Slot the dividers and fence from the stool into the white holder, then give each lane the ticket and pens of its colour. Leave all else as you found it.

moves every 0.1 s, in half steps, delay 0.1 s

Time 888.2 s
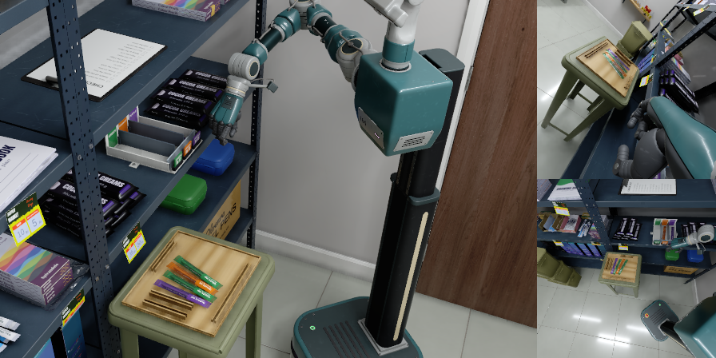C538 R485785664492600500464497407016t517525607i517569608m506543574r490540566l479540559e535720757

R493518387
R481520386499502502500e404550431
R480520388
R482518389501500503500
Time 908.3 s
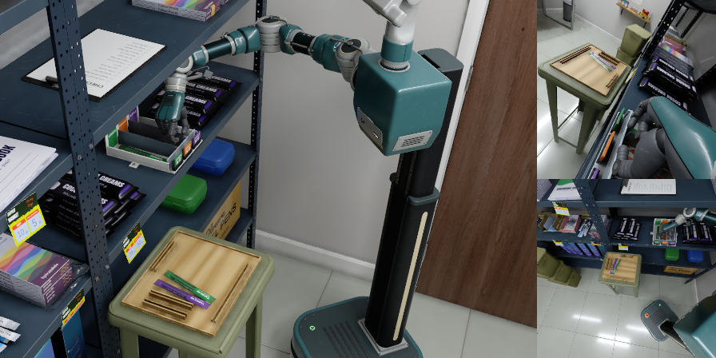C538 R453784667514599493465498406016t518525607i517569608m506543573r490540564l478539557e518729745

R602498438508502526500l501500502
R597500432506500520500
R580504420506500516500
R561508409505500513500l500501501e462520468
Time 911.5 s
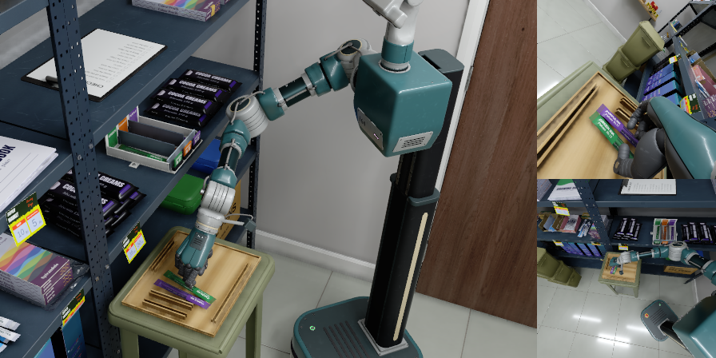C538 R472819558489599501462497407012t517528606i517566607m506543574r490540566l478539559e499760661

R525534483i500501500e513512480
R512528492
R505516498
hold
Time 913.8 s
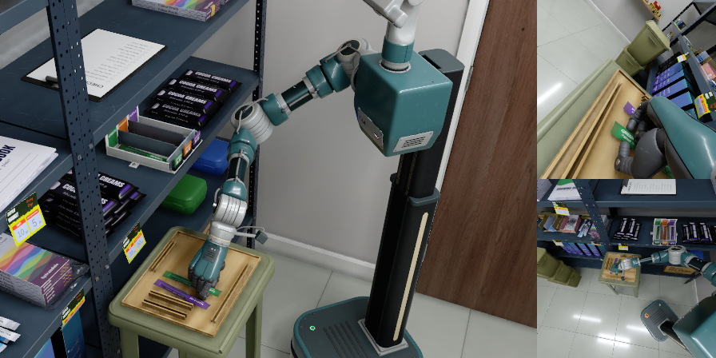C538 R478827559491600500462497407008t517530606i518562608m506543574r490540566l479539559e500764663

R502500501t500502498i500497498m500500497r500500497l500500498
R503488499l500500497
R503468499t501503499i501497499m500500497r500500497
R503446499i501496499m500500497r500500497l501500498
R502428501t500503499m500500497r500500497l501501498
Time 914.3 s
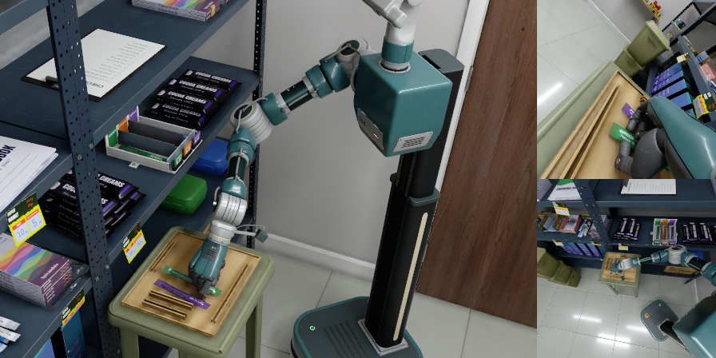C538 R478823560491600500462497407007t518531605i518562607m506543570r490540562l479539556e499762664

R502412505i501495499m500500497r500500497l501501498e475458511
R504402515e471452520
R504408541499500497500t500503499i500495498m500500497r500501497l500500498
R506424570500498496500
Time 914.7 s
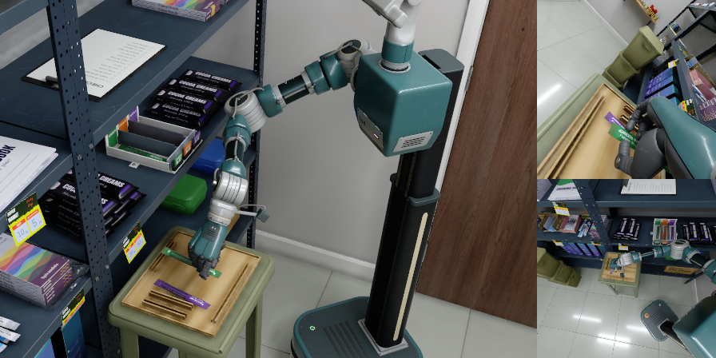C538 R478805562490600500462496407006t518531606i519562608m506543567r490540559l479540554e494754669

R504446594500496496500
R505462605500496496500m500501498r500501499l500501499
R505472610500496496500
R505472610500496496500e508474613
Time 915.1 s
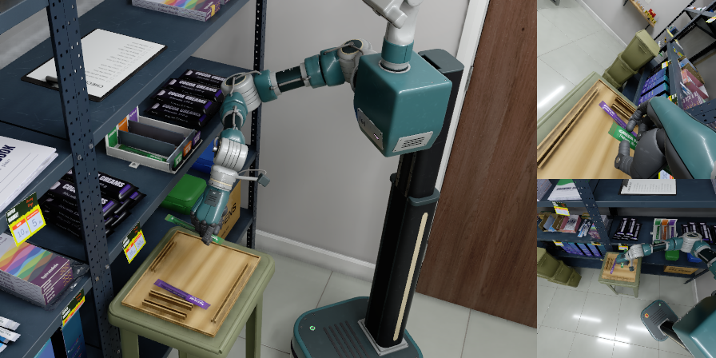C538 R478795579493600499464496407006t518531606i518562608m507544564r490541557l479540552e492750685

R506472610500496496500m500501499r499501499l500501499e515470612
R505472610500496496500e523468611
R506474608500496496500
R504472609500498496500
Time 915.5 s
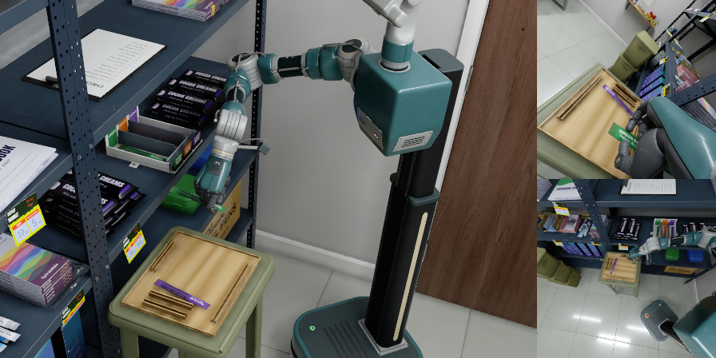C538 R479788605496600498467497406007t518531606i518561608m506545563r490542556l478542551e496743714

R497472608498498495500
R489474607498496495500
R469480602498496495500
R451488594499498493500
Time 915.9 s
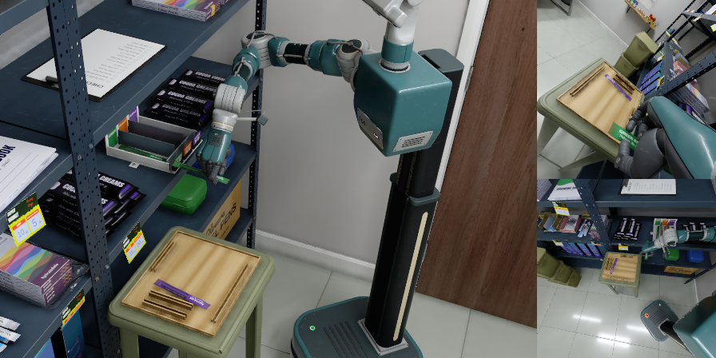C538 R478783625498600497469496405007t518531606i518561608m506545563r490542556l478542551e504738730

R428496582499500493500
R416502570499500493500
R409506560498500490500
R413508553497498488500e487502485
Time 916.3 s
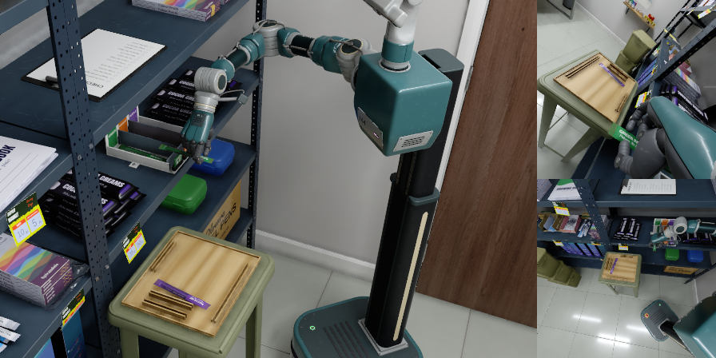C538 R462782644504600495469496405007t518531606i518561608m506545563r490542556l478542551e510734738

R417510544497498483500
R422510537496500480500
R430512530495500478500
R437510529493500477500
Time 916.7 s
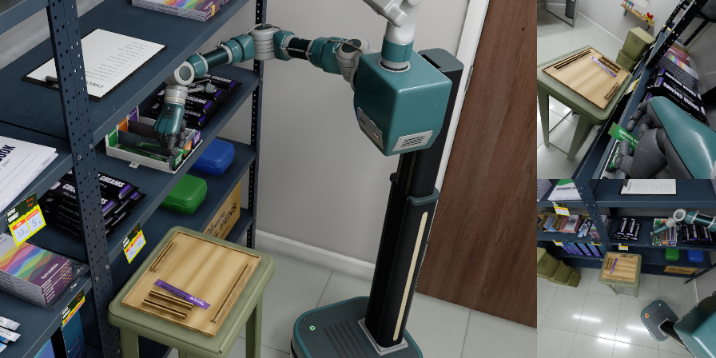C538 R445785653518598491469497405007t518531607i518561608m506545563r490542556l478542551e504737730

R443510525493500477500
R446508522494500480500
R458508516496500485500
R471506511497500488500
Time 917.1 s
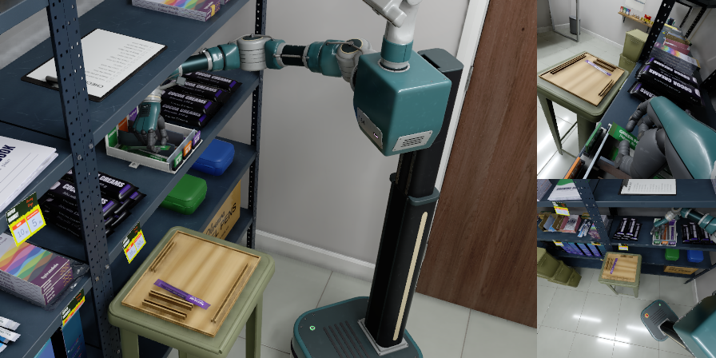C538 R433787658533593486470496405007t518531607i518561608m506545563r490542556l478542551e497739717

R486502507
hold
hold
hold
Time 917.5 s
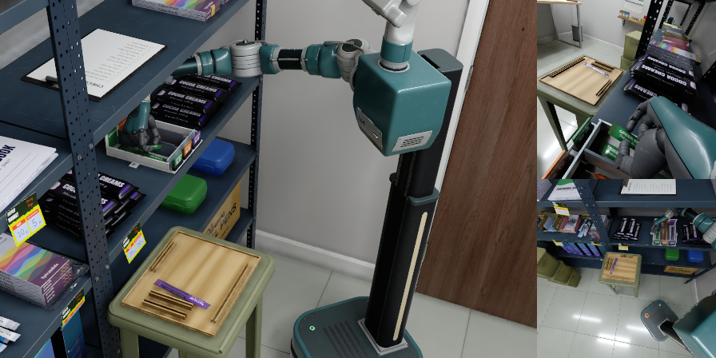C538 R430787659537592485470497405007t518531607i518561608m506545563r490542556l478542551e495739713

R502498501t499502499i501496498r500501500
R500498500t500501499i500499499
R500494500t500499500i500501500r500499500
R503490497t500498500r500499500
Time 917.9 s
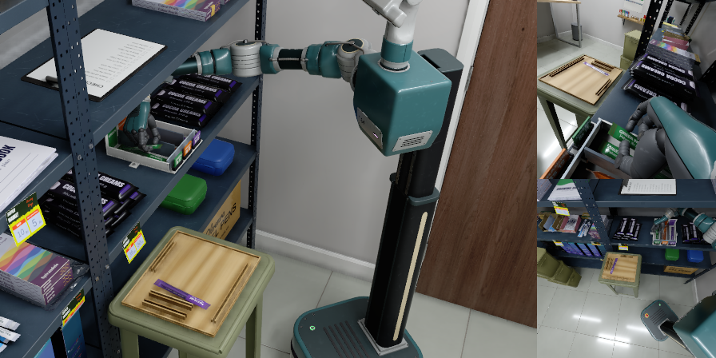C538 R430788660537592485469497405007t518531606i518562608m506545563r490543556l478542551e495739712

R514484493501500503500t500497500i500502500
R526480490503502508500t500496500i500504500m500499502r500500501l500499501
R544484485506504516500t499495500i499506500m500499505r500500503l501498503
R563492478507504523500m500498507r500499504l501497504e542488578
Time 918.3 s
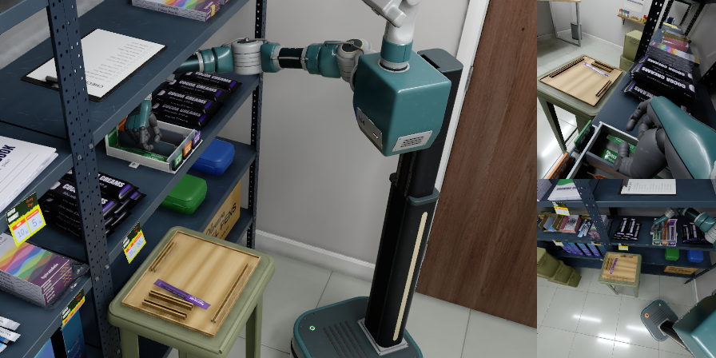C538 R432785658533593486469497405013t518527606i518565608m506544564r490542557l478541552e498738720

R582496469509506528500m500499507r500499507l501499505
R594498461510506531500m500500506
R603498452510506531500r500500504l500500503
R604498444510504531500r500500502
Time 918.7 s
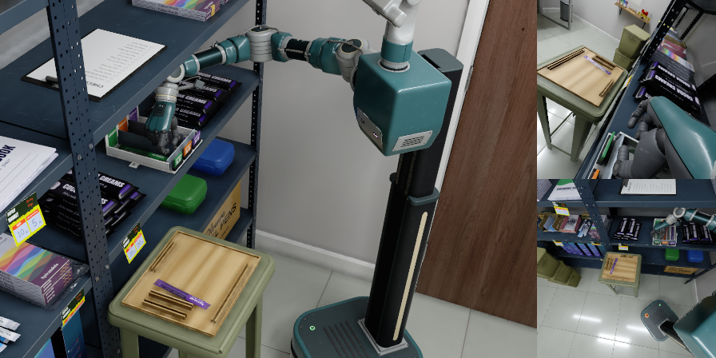C538 R446784653516598492465498406017t517524606i517569608m506543572r490540564l479539557e507735733

R601498436508502526500m500500501l500500502
R595500429506500520500r500500501
R579506417506500516500
R558510405506500511500
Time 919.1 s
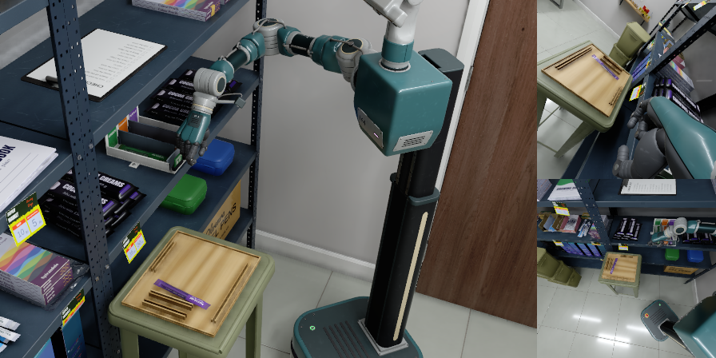C538 R467784639495600498464497407017t517524606i517569608m506543574r490540566l478539559e509734736

R529516397503502508500e449530427
R506520393e447530413
R491522393501500503500
R487522393501500503500
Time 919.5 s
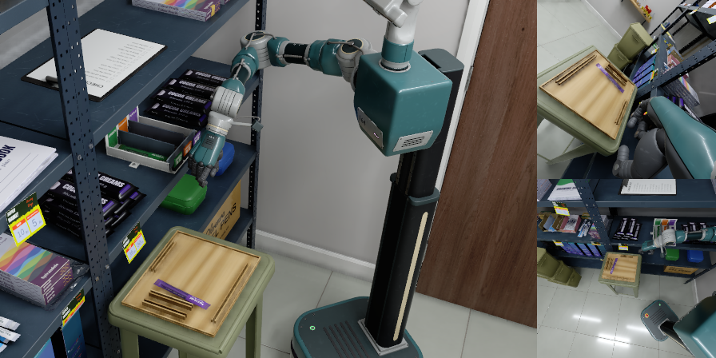C538 R472788621490600500463497407017t517524606i517569608m506543574r490540566l478539560e501739724

R487524393
R487524393
R487524393501502503500
R487522393
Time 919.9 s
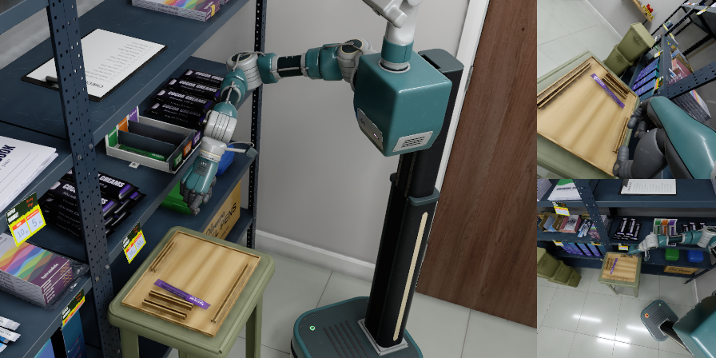C538 R468793599490599501463497407017t517524606i517569608m506543574r490540566l478539560e493746702

R487524393e491512393
R486526395498500504500e498508398
R487536402
R487546411
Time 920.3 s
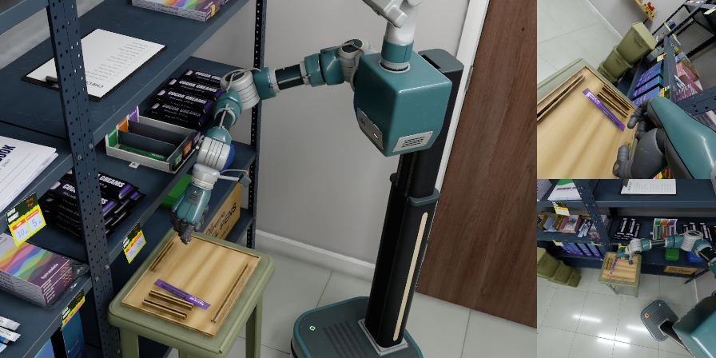C538 R465799574489599502463497407017t517524606i517569608m506543574r490540566l478539560e491749675

R490552430
R493552447
R496544465501500503500
R498532479
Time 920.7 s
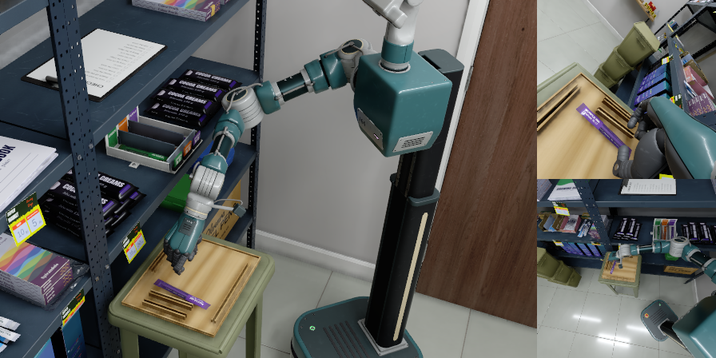C538 R462810560489599502463497407017t517524606i517569608m506543574r490540566l478539560e495754661

R500516489
hold
hold
hold
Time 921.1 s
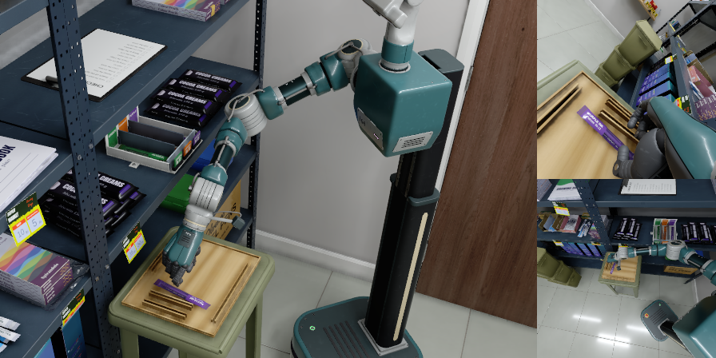C538 R462813558488599502463497407017t517524606i517569608m506543574r490540566l478539560e496754659

hold
R510508492498502499500t500503500i500498500
R521516483i500497499
R535528472499500497500t500502500i500498500
R540532465499500497500t500501499i500498499
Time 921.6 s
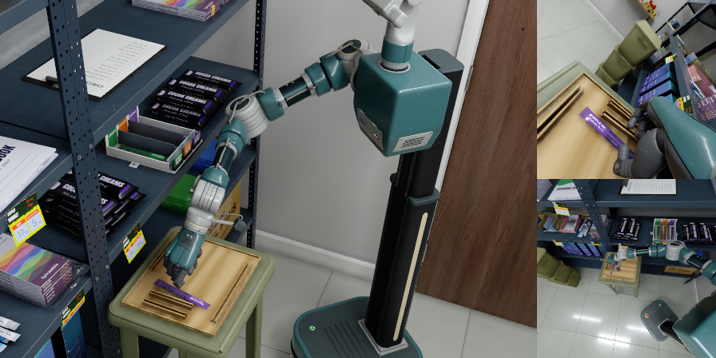C538 R464815556488599501462497408013t517527606i517567608m506543574r490540566l478539560e498757656

R540538465497500497500t501500500i500501500
R535538470i500501500
R524534480
R515528491
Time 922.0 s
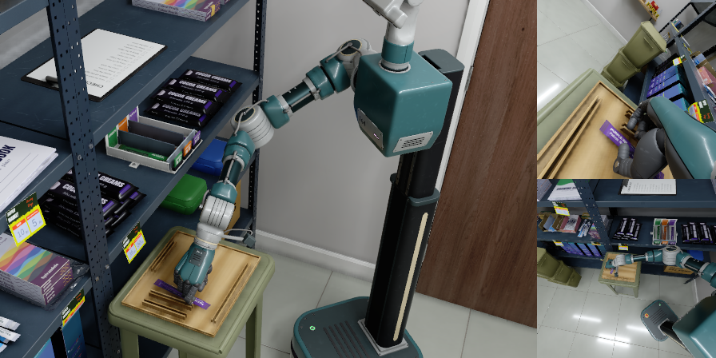C538 R471822549491600500462496408013t518527606i517567608m506543574r490540566l478539560e502760652

R505516498500500500500
R504506502
R505500509e495496506
R509500515
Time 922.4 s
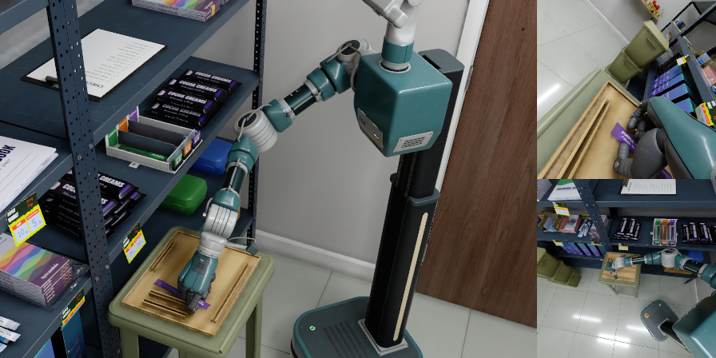C538 R473826548491600500462497408013t518527606i517567608m506543574r490540566l478539560e503762651

R508500517
R509502515
R505504509
R504506502
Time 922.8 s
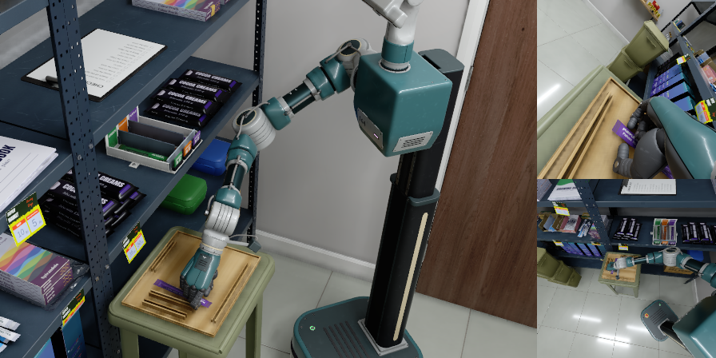C538 R474827551491600500462496408013t518527606i517567608m506543574r490540566l478539560e502762654

R503506497
R503504497
hold
hold
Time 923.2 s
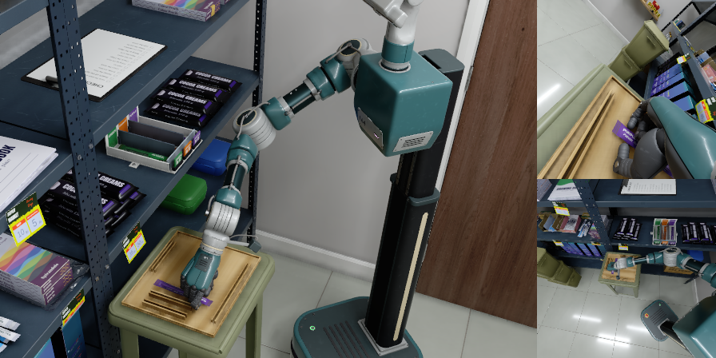C538 R474827551491600500462496408013t517527606i517567608m506543574r490540566l478539560e502762653

Rt500500501
Ri500499500
hold
Rt500504500i500496500
Ri500495500
Rt500504500
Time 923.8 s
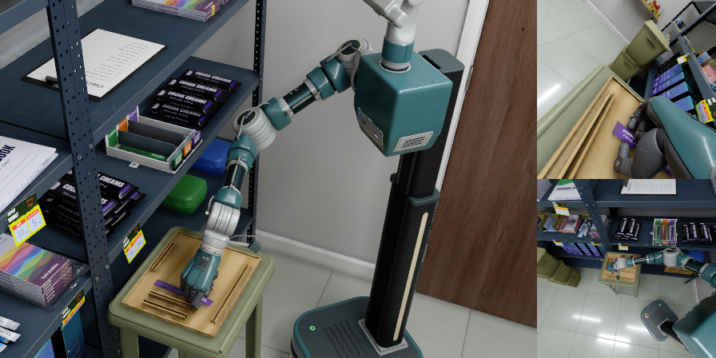C538 R474827551491600500462496408010t517529606i518565608m506543574r490540566l478539560e502762653

Rt500501500
Rt500500499
Rt501501499i501497499m500500497r500500497l501500498
R502496501
R502482501t500503499i500496499m500500497r500500497l501500497
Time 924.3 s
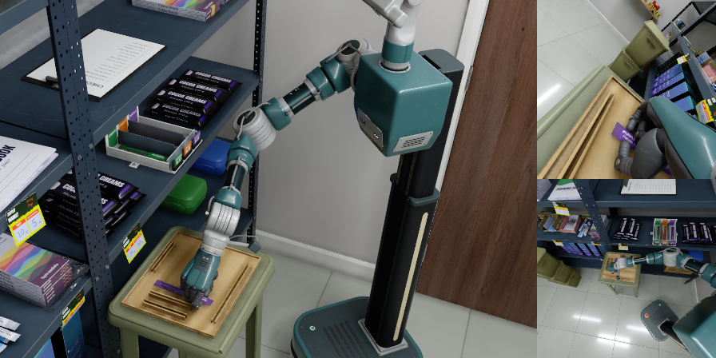C538 R474827551491600500462496408008t518530606i518562607m507543572r490540564l479539558e502762653

R502462501i500496499m500500497r500500497
R503442499t500504499i501496499m500500497l500500498
R504424502i501495498m500500497r500500497l500500498
R503408508m500500497l500501498e473458516
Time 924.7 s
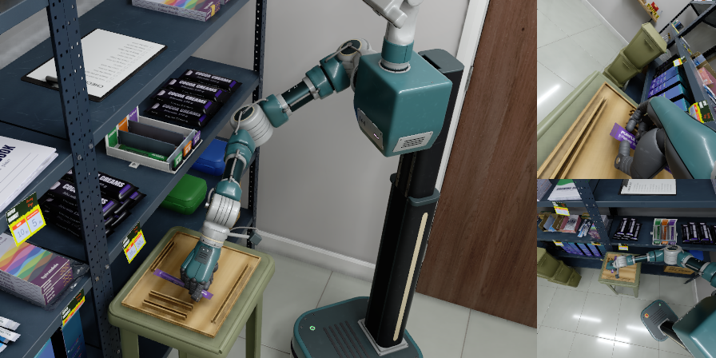C538 R474816551491600500462496408006t518531606i518562608m507543568r490540561l479540555e499758656

R506404525m500500497r500501497l501501498
R511416553501498498500
R516438582499498497500m500501498r500501498l500501498
R516460601499498497500
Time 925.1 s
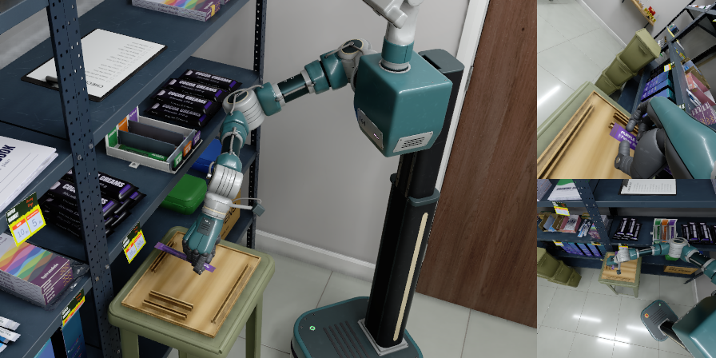C538 R475799561491600499462496407007t518531606i518562608m507544565r490541558l479541553e493752667

R519476609500498496500
R521484610500496496500m500501498r499501499l500501499e496488612
R521484610
R521482610502498496500
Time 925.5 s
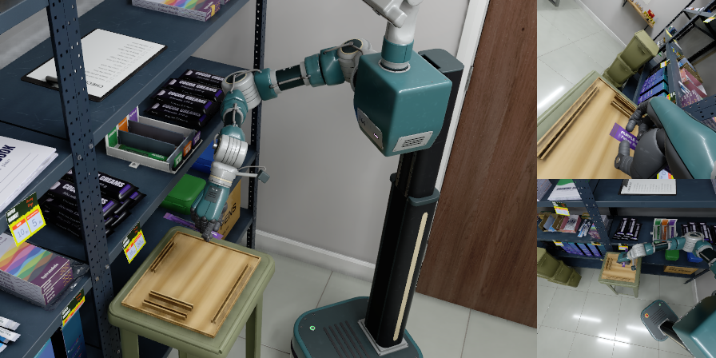C538 R479794584492600498464495407007t518531606i518562608m507545563r490542557l478542551e492750691

R521484610502498496500r500501499
R518484611500496496500
R518482611
R519480609500498496500
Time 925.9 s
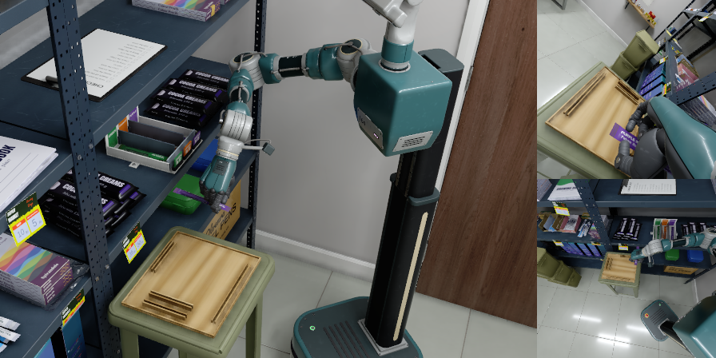C538 R482790608494600498466496406007t518531606i518562608m507545562r490543556l478542551e498746714

R522482608
R519482609499498497500
R519480609499496497500
R519480609
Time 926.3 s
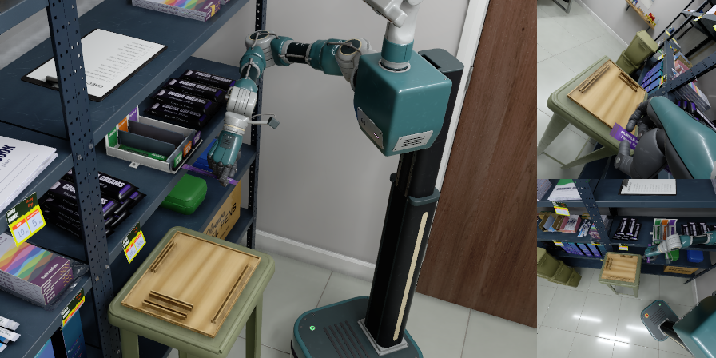C538 R486786631496600497467496406007t518531606i518562608m507545562r490543556l478542551e510737736

R517482609502498496500
R513482609500498496500
R500484607
R477488606500498496500
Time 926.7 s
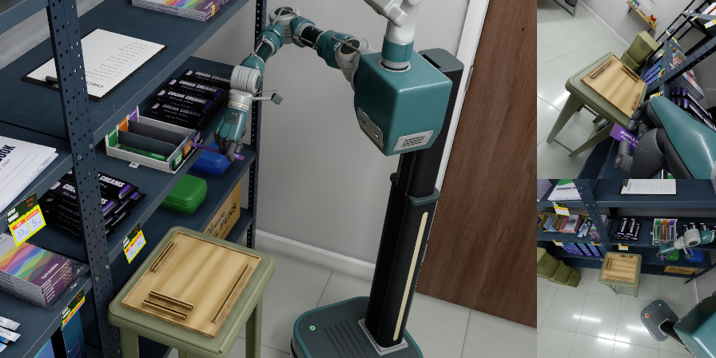C538 R489783651498600496469496405007t518531606i518562608m507545562r490543556l478542551e523728750

R452494597500498496500
R428500582499498493500
R415506567498500490500
R411508557496500489500
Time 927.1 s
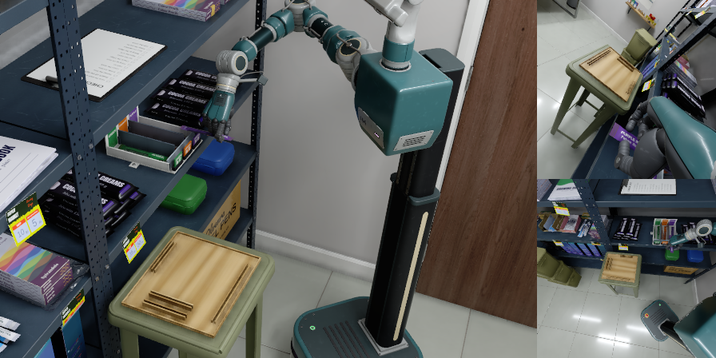C538 R475783672504600495469496405007t518531606i518562608m507545562r490543556l478542551e533721756

R414510551497498488500
R417510544497498483500
R423510535495500478500e441532460
R432512529493500477500e439530455
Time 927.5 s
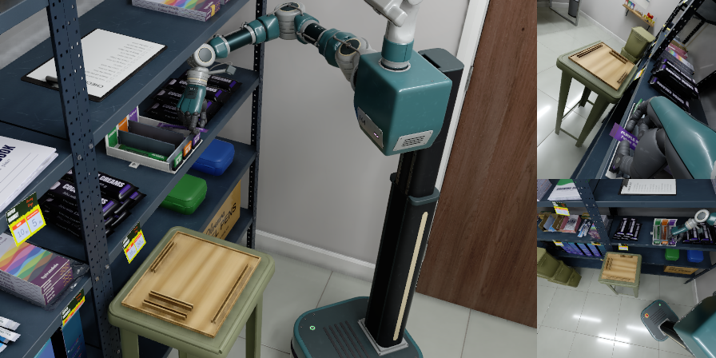C538 R459785681514599492470496405007t518531606i518562608m507545562r490543556l478542551e527725752

R438510525495500478500e441528451
R444510523495498478500
R450508519494500480500
R462508516496500485500
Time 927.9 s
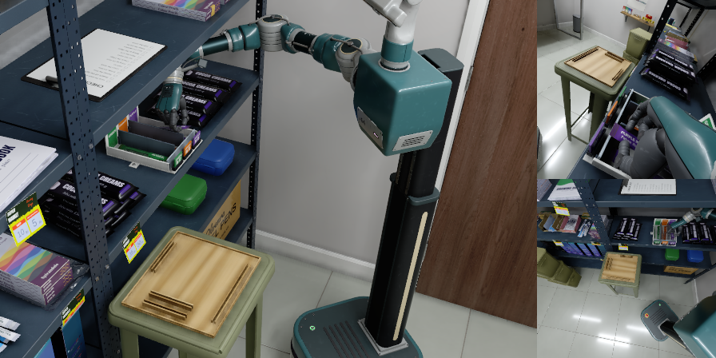C538 R445787686533593486470496405007t518531606i518562608m507545562r490543556l478542551e512733739

R475504511498500490500
R491500505
R500498500
hold
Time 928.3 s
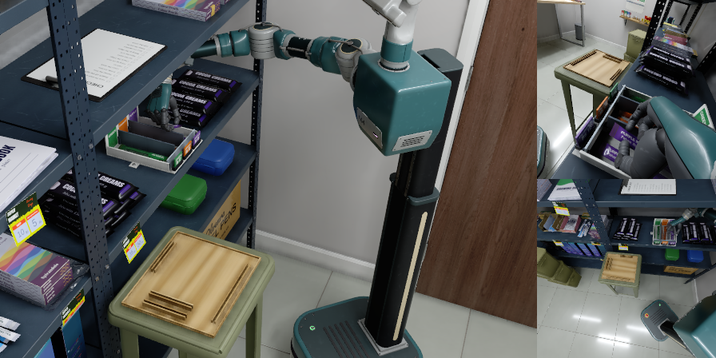C538 R442788688537592485469496405007t518531606i518562608m507545562r490543556l478542551e508734735

hold
R500500500t500502499i501497499
R498498499t500501500i500499500
R500496500t500499500i500501500
